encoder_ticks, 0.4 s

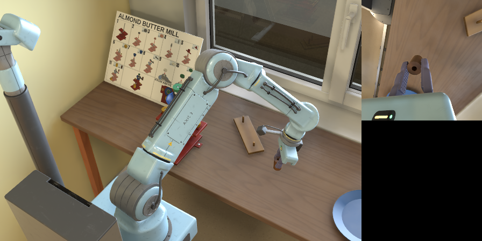R joints 6 50 -36 96 15 79 -25, 502 -212 136, -19 28 -94, 82 57 0, 25. Torso joints 497. Camera -475 -620 1295, 56 46 -68, 58 -81 -7
2118,2615,1640,3142,2214,2941,1760,25,497

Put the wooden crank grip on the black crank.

2002,2513,1639,3186,2139,2978,1809,0,497
